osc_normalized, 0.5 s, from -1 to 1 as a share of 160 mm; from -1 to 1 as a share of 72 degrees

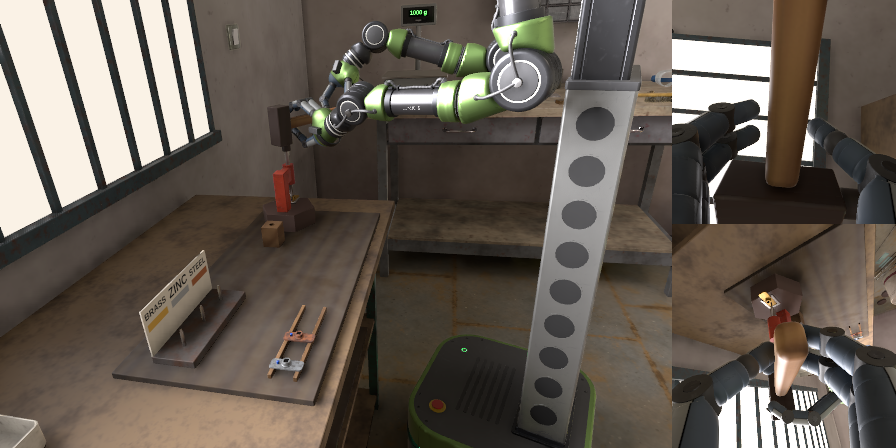R 513 22 1056, 0 63 -77, -99 12 9, 13, tips 0 -13 143, 12 18 147, -12 17 146. L 551 144 1060, 96 -28 4, 4 1 -100, 38, tips 0 28 146, 12 -28 146, -12 -27 147. Base. Camera -143 1094 1300, 48 -77 -42, -86 -51 -6

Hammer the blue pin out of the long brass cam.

[0.000, 0.000, 0.000, 0.000, 0.000, 0.000, 0.99, 0.000, 0.000, 0.000, 0.000, 0.000, 0.000, 0.000, 0.000, 0.000, -0.044, 0.047, -0.004, -0.010, -0.021, 0.018, 0.40, 0.000, 0.000, 0.000, 0.000, 0.000, 0.000, 0.000, 0.000, 0.000, 0.000, 0.000, 0.000]
